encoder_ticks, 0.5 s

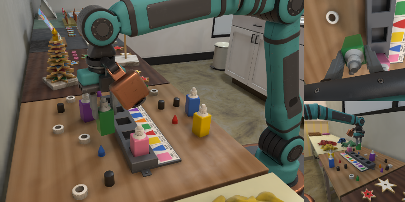R joints -16 13 86 0 81 -95, 764 208 121, 0 0 -100, -93 -37 0, 39. Base. Camera 717 821 454, -11 -89 -44, -99 12 2
1860,2199,3021,2048,2970,965,39,0,0,2048

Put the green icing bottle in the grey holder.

1933,2130,3125,2045,2937,970,36,0,0,2048
